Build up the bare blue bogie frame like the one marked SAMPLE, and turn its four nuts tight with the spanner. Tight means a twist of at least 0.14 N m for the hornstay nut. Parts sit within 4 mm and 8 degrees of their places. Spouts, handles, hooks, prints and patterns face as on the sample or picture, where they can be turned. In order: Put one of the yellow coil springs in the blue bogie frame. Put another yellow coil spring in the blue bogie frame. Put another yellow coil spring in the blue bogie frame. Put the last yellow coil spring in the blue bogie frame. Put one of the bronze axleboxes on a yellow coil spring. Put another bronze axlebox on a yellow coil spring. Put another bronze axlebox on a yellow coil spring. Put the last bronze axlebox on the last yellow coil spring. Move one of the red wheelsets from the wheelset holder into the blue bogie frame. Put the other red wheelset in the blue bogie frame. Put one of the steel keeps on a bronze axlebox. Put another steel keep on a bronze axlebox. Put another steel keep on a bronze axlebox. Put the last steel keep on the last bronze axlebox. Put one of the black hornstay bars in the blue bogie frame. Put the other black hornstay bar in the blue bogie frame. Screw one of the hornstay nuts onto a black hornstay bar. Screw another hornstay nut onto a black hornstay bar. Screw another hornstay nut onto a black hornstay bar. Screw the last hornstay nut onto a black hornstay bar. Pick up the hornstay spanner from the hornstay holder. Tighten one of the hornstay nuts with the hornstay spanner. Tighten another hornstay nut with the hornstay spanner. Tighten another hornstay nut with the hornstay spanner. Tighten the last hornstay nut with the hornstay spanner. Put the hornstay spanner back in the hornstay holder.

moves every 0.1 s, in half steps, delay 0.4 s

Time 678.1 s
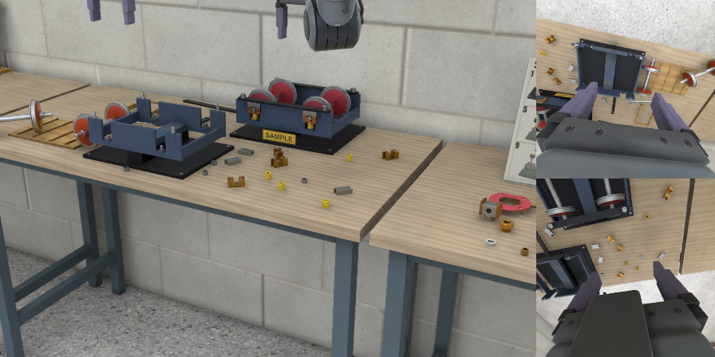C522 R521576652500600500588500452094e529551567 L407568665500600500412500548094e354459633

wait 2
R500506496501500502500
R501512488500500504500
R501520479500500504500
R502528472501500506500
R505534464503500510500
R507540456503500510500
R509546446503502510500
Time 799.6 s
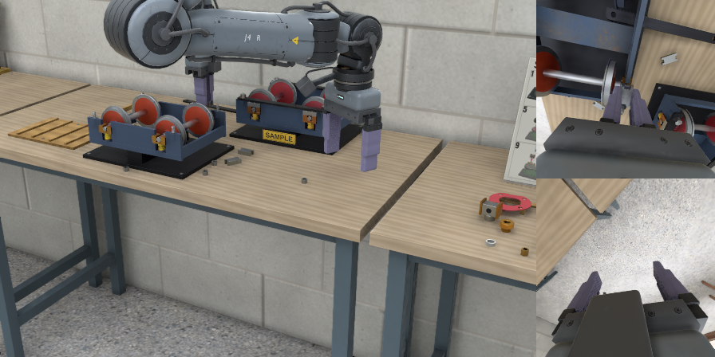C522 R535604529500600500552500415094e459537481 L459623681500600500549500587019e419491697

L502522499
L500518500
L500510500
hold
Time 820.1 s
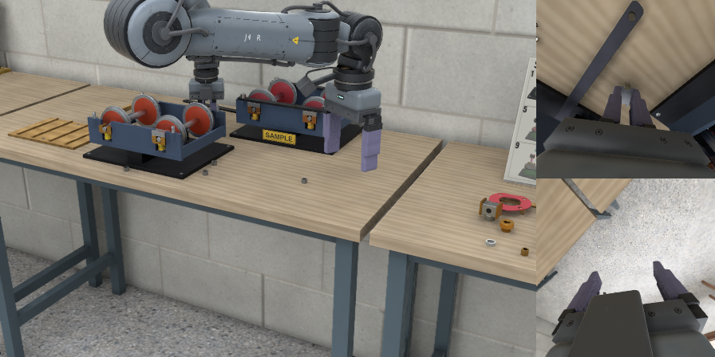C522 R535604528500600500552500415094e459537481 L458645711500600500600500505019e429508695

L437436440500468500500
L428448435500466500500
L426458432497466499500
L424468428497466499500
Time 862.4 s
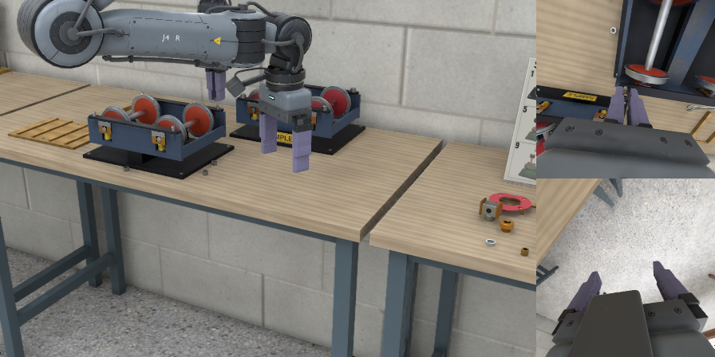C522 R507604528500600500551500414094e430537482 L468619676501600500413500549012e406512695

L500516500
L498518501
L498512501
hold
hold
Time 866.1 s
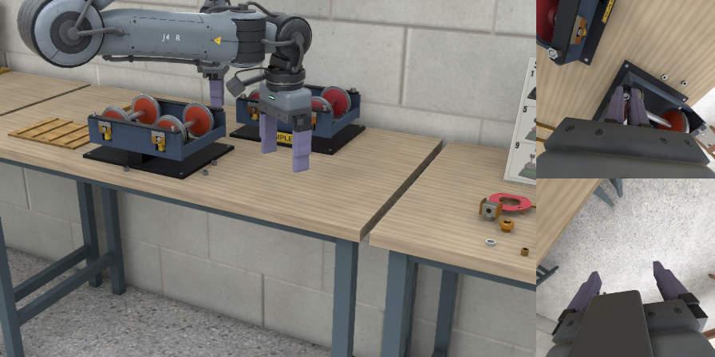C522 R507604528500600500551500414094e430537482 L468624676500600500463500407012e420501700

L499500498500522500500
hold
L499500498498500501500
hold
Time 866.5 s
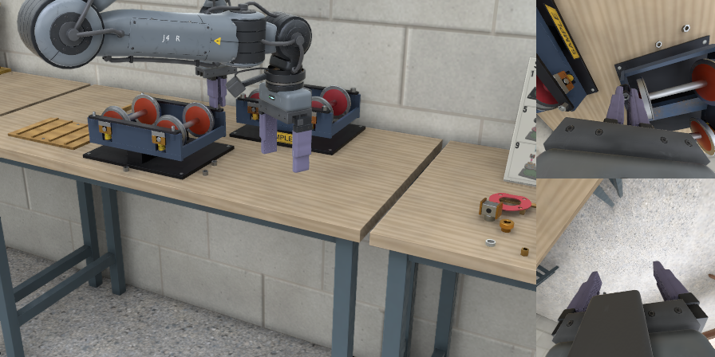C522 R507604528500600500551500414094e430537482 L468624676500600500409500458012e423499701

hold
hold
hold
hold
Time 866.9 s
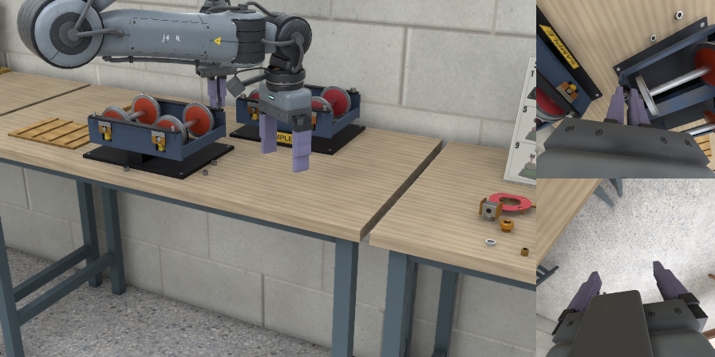C522 R507604528500600500551500414094e430537482 L468624676500600500408500462017e423499701

L500500500500454500500
L500500500500406500500
L498500501501390502500
L499500503501390502500
L500500500501390502500e490506498
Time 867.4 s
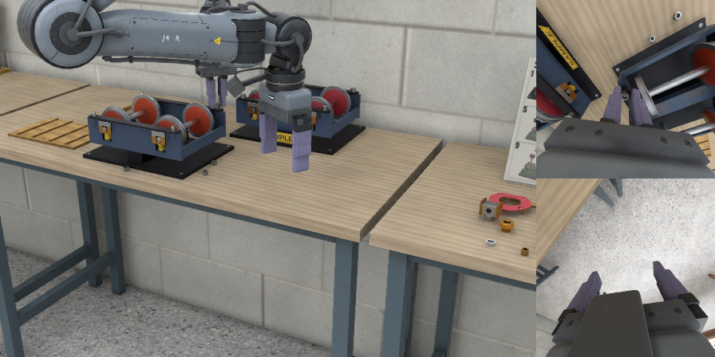C522 R507604528500600500551500414094e430537482 L468624676500600499410500457018e423499701

L500500500501390502500
L503500501500390500500
L500500500500390500500
L500500500501390502500
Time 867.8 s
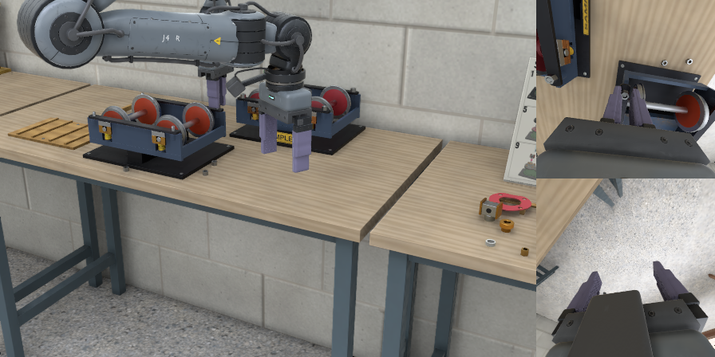C522 R507604528500600500551500414094e430537482 L468624676500600499470499405018e419502700

L500500500501390502500
L500500500500390500500e492506497
L498500501500390500500
L500498500501390502500
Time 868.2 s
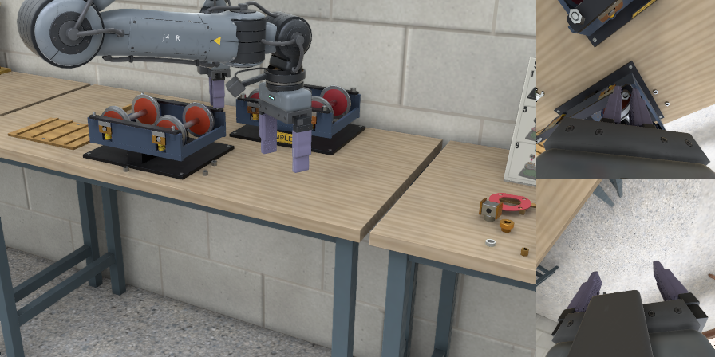C522 R507604528500600500551500414094e430537482 L468624676500600499550500414018e416505699

L499500498501390502500
L502500499500390500500
L500500500500390500500
L500500500501390502500
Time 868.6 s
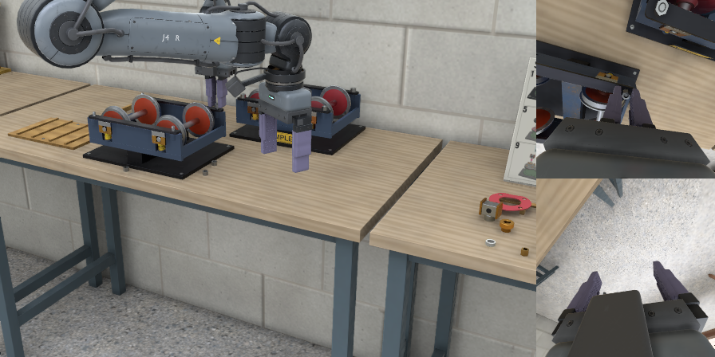C522 R507604528500600500551500414094e430537482 L468624676500600499598500480018e414506698

L500500500501390502491e496506497
L500500500500390500500
L500500500500404500500
L500500500500480500500
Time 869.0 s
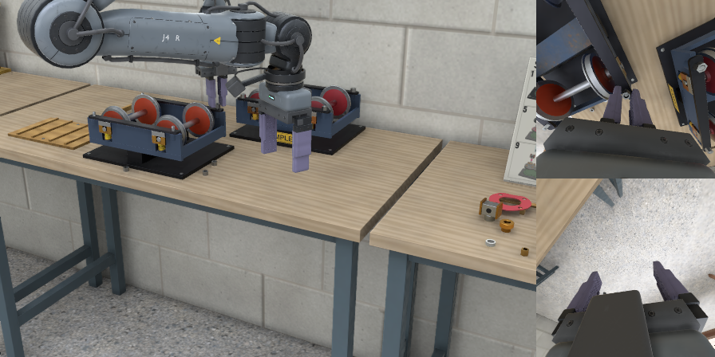C522 R507604528500600500551500414094e430537482 L468624676500600500581500559018e411509697

L501500497498562501500
L501500497498598501500
L501500497500604500500
L501500497499606498500e512486507
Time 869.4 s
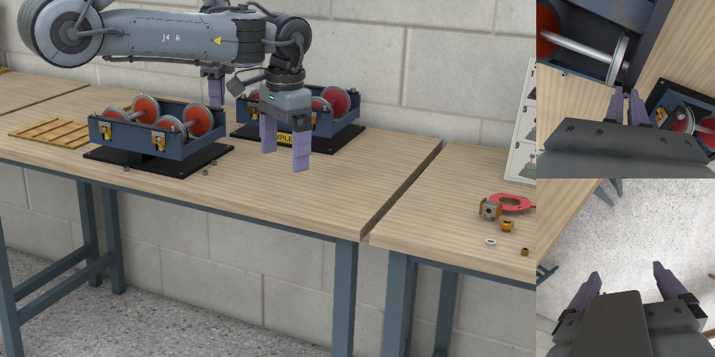C522 R507604528500600500551500414094e430537482 L468624676500600500523500597012e410510697

L501500497499606498500
L499500498499606498500
L498500496500604500500
L498500496500604500500
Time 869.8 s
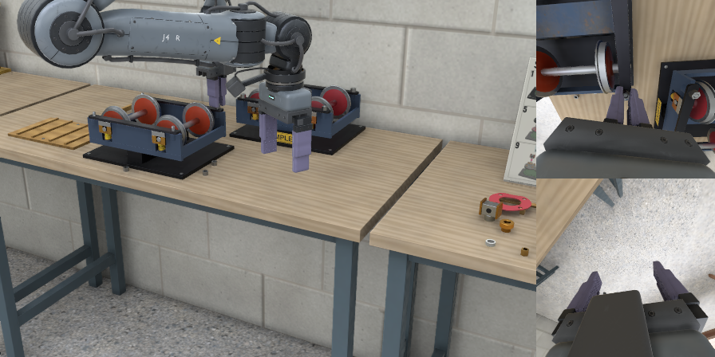C522 R507604528500600500551500414094e430537482 L468624676499600500581500558012e413508698

L498500496498606501500e513488505
L498500496498606501500
L498500496499604498500
L498500496499604498500
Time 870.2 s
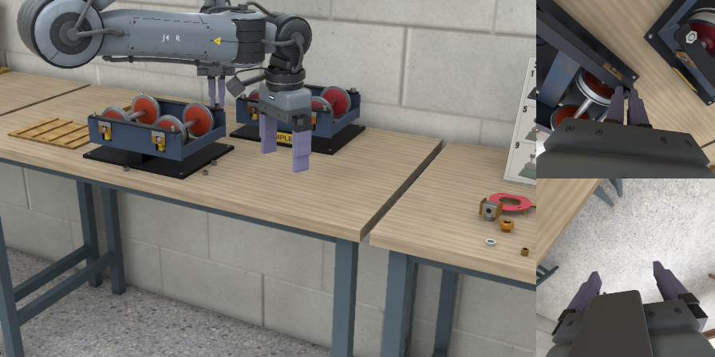C522 R507604528500600500551500414094e430537482 L468624676500600500598500482012e414507698

L498500496498606501500e516486505
L498500496498606501500
L498500496500604500500
L498500496500604500500
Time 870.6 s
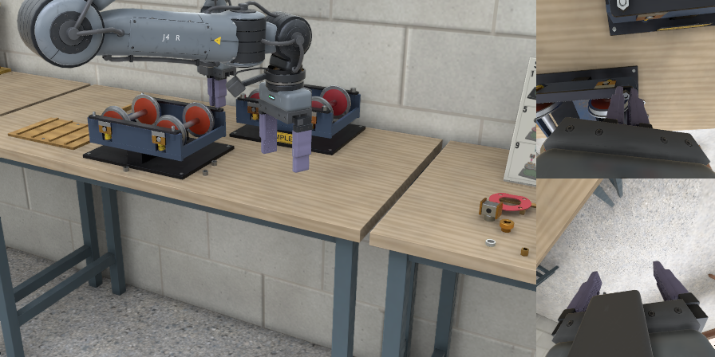C522 R507604528500600500551500414094e430537482 L468624676500600500556500417012e416504699

L498500496498606501500
L498500496498606501500e515488504
L499500498497604499500
L499502498497604499500e518484505
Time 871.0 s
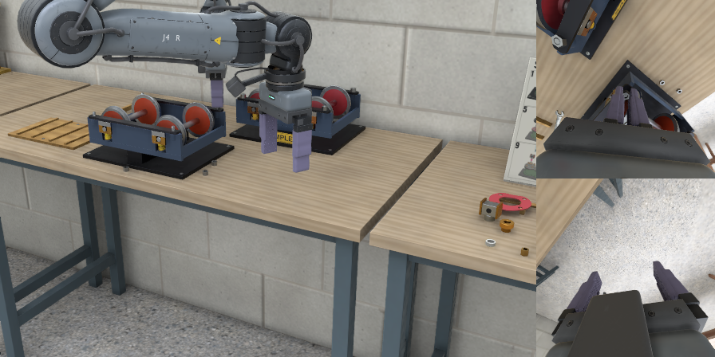C522 R507604528500600500551500414094e430537482 L468624676500600500480500402012e420502700

L499502498500598500510
L499500498500562500506
hold
L499500498500502500500
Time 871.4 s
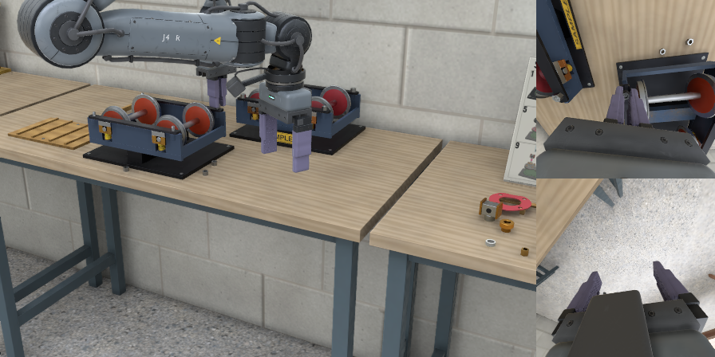C522 R507604528500600500551500414094e430537482 L468624676500600499416500446012e423499701

hold
hold
hold
hold
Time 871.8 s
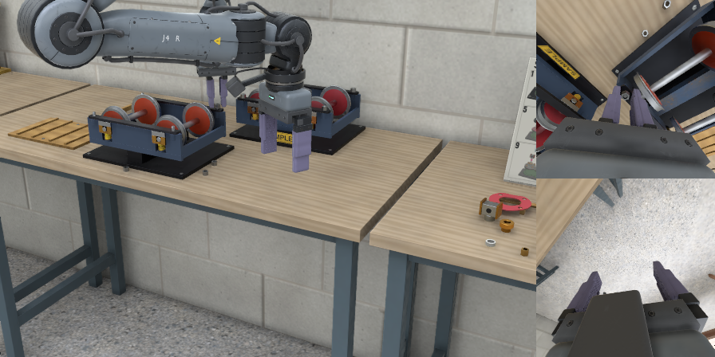C522 R507604528500600500551500414094e430537482 L468624676500600499402500480022e424498701

L500500500500454500500
L500502500500406500500
L498502501500390500500
L501500502500390500500
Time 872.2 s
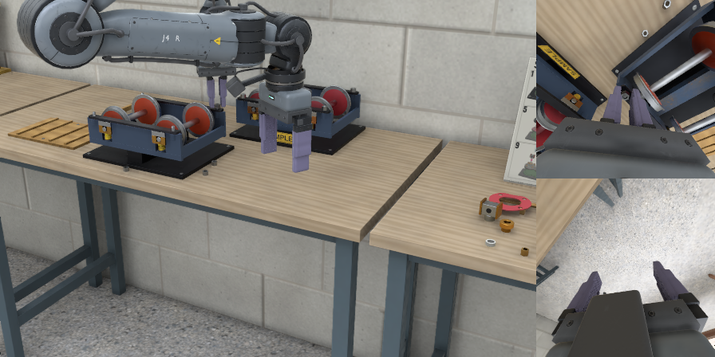C522 R507604528500600500551500414094e430537482 L468624676500600500402500480018e424498701

L499500503501390502500
L500500500501390502500e492508497
L502500499500390500500
L503500501500390500500
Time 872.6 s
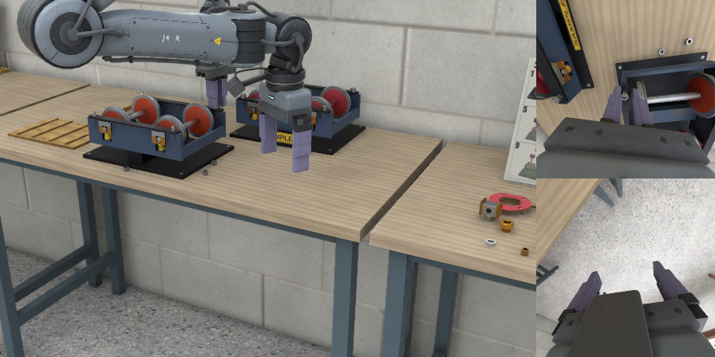C522 R507604528500600500551500414094e430537482 L468624676500600500443500418018e420501700

L498500501501390502500
L500500500500390500500
L500500500500390500500
L498500501500390500500e492506497
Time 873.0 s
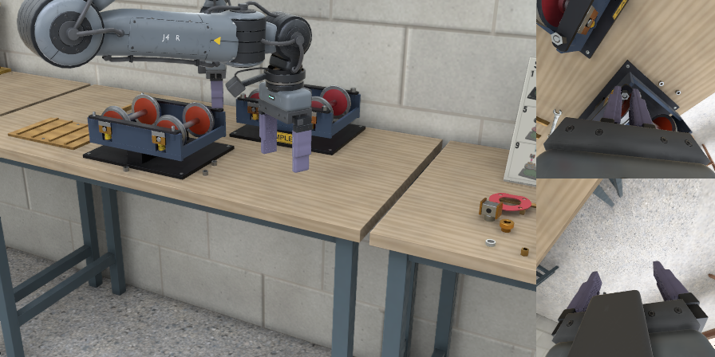C522 R507604528500600500551500414094e430537482 L468624676500600500523500403018e418503700

L500500500500390500500
L500500500501390502500
L499500498501390502500
L502500499500390500500
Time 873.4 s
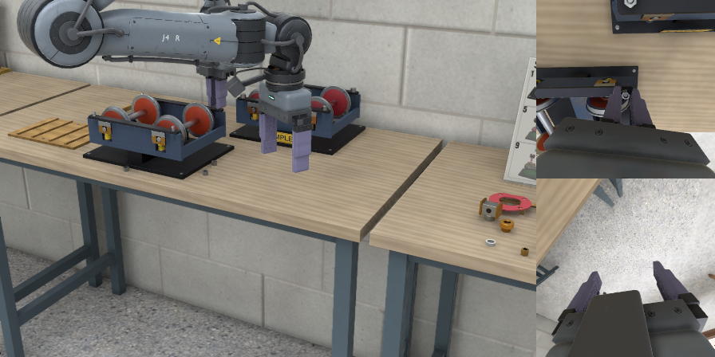C522 R507604528500600500551500414094e430537482 L468624676500600500588500452018e415506699

L500500500500390500500
L500500500500390500491e494506496
L500502500500390500500
L501500502500406500500
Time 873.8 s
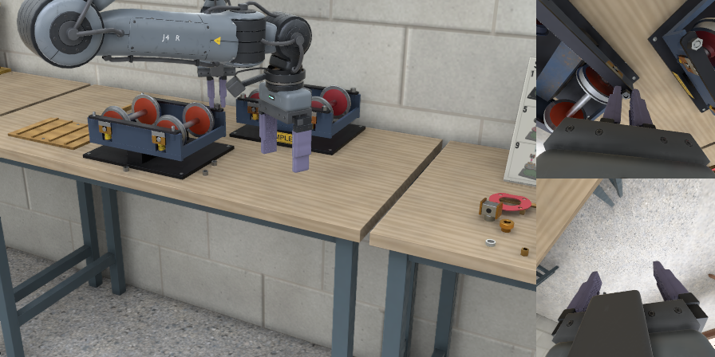C522 R507604528500600500551500414094e430537482 L468624676500600500594500533018e413508698

L499500498498484501500
L499500498498566501500
L499500498500604500500
L499502498500610500500e512488507
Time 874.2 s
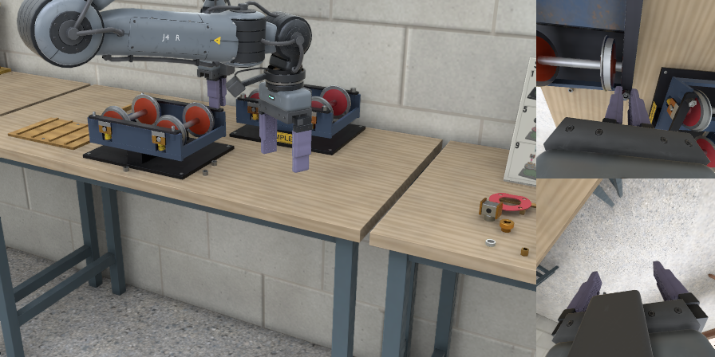C522 R507604528500600500551500414094e430537482 L468624676500600500543500590012e411510697

L499502498500610500500
L499502498500610500500
L499502498499610498500
L499502498499610498500
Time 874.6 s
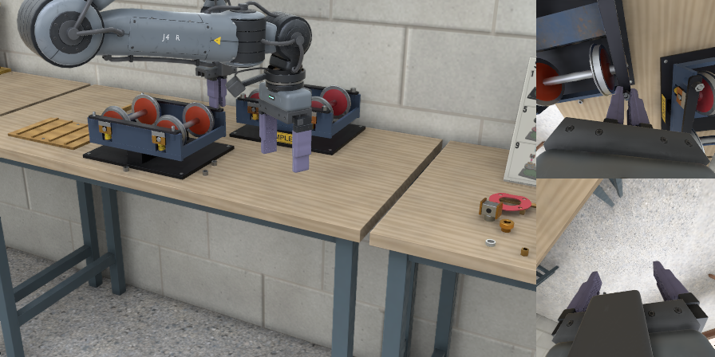C522 R507604528500600500551500414094e430537482 L468624676500600500589500546012e413509697

L499502498500610500500e514486506
L499502498500610500500
L499502498500610500500
L499502498500610500500
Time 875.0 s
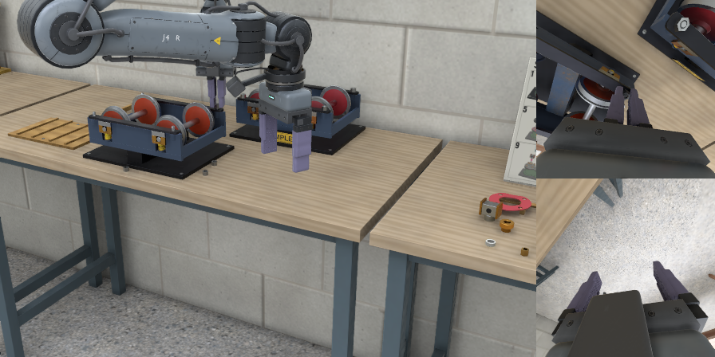C522 R507604528500600500551500414094e430537482 L468624676500600500594500465012e414507698

L499502498500610500500
L499502498499610498500e513486505
L499502498497610499500
L499502498500610500500
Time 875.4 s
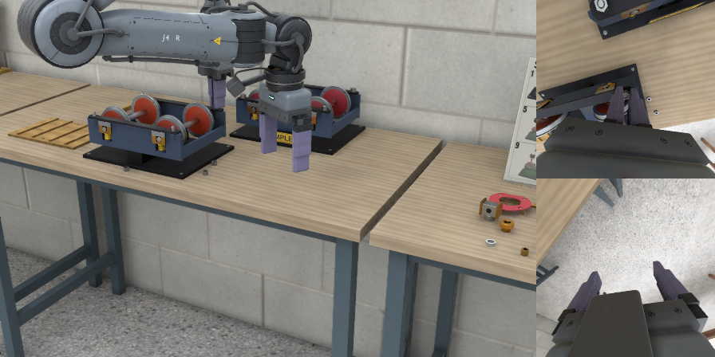C522 R507604528500600500551500414094e430537482 L468624676500600500537500407012e417504699

L499502498500610500500
L499502498500610500500
L498502496500610500500e522482505
L498502496500602500506
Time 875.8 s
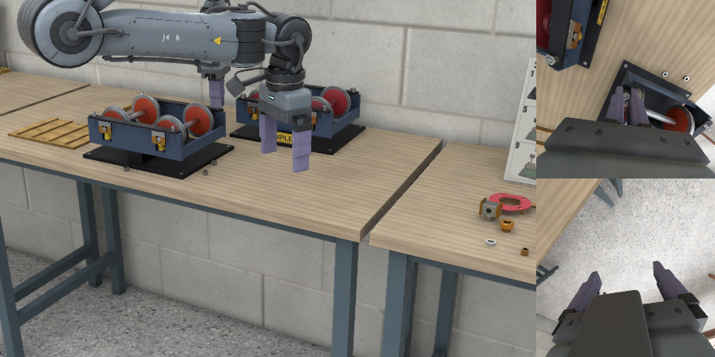C522 R507604528500600500551500414094e430537482 L468624676500600500456500410012e420501700

L499502498498564501500
L499502498498522501500
hold
L500500500500500500500
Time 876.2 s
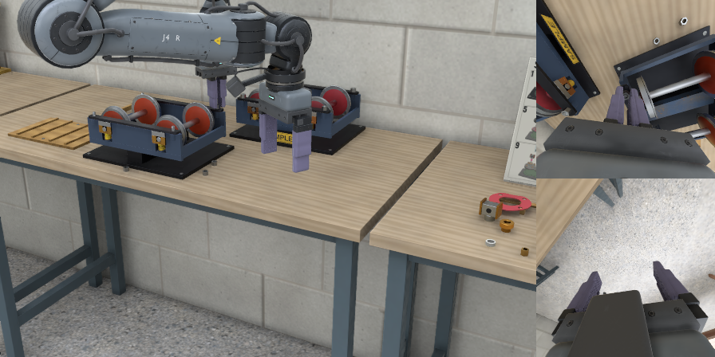C522 R507604528500600500551500414094e430537482 L468624676500600500404500470012e424498701

hold
hold
hold
L500500500500452500500
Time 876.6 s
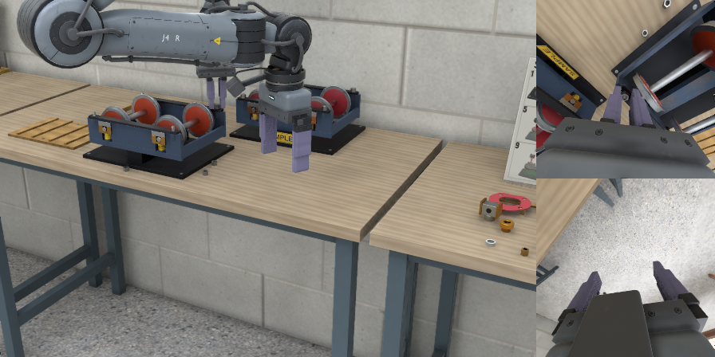C522 R507604528500600500551500414094e430537482 L468624676500600499402500481018e425498701

L500500500500406500500
L500500500501392502500
L500500500501390502500
L500500500500390500500
L498500501500390500500
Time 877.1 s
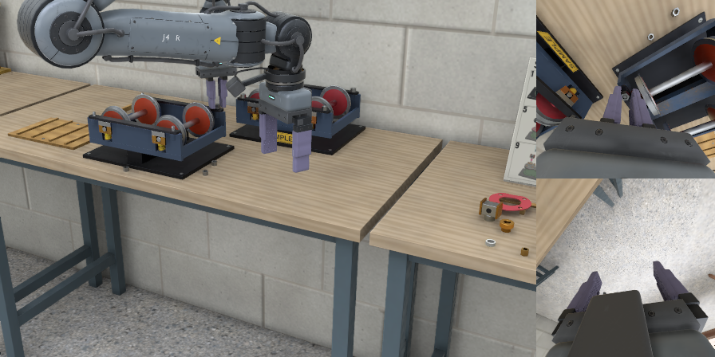C522 R507604528500600500551500414094e430537482 L468624676500600499415500448018e423499701

L500500500500390500500e492508497
L502500499501390502500
L503500501501390502500
L500500500500390500500
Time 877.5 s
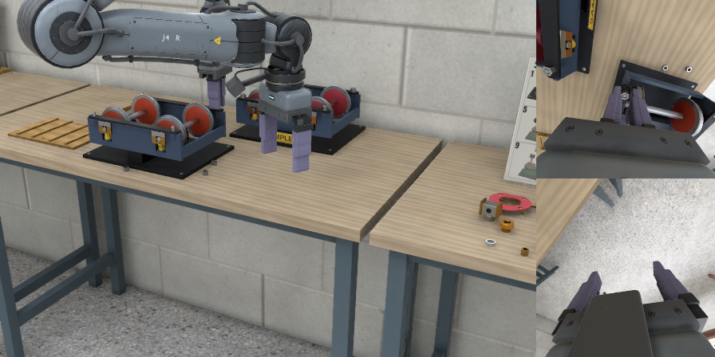C522 R507604528500600500551500414094e430537482 L468624676500600500481500402018e419503700

L498500501500390500500
L500500500500390500500
L502500499500390500500
L500500500501390502500e494508496
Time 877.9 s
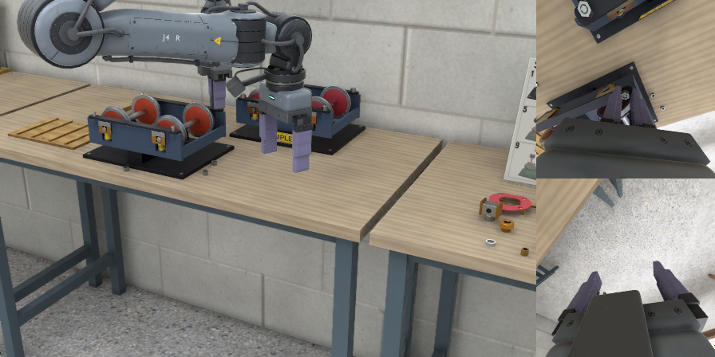C522 R507604528500600500551500414094e430537482 L468624676500600500561500420018e416505699

L500500500501390502500
L502500499500390500500
L497500499498390501500
L498500501498390501491
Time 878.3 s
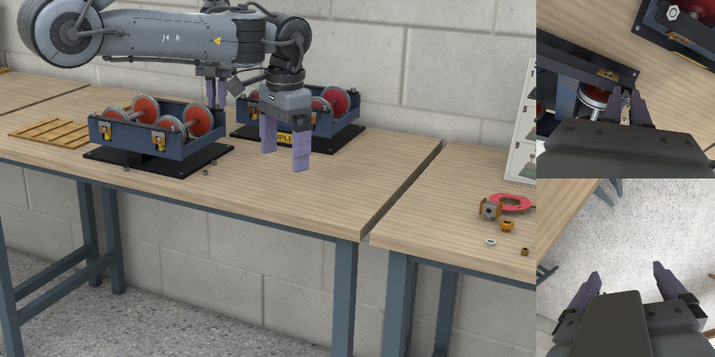C522 R507604528500600500551500414094e430537482 L468624676500600500600500491018e414507698

L501500502500390500500e494506496
L500500500501406502500
L502500499500482500500
L499500498500566500500
